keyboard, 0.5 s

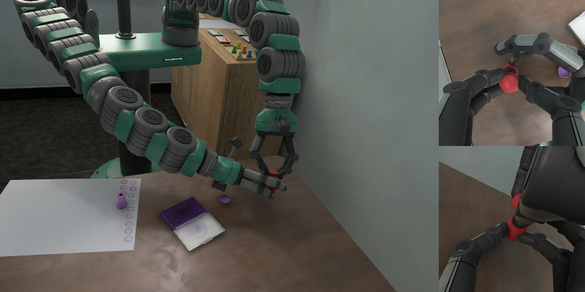R 174 476 523, 94 34 -5, 18 -62 -77, 26, tips 0 -10 146, 12 51 147, -12 14 142. L 175 430 537, 8 93 -36, -100 8 0, 15, tips 0 15 144, 12 -16 146, -12 -17 146. Camera 519, 7 57 82, 99 -12 0

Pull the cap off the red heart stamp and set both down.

R> x15 L> d9 f14 w69 i10 j2 x15
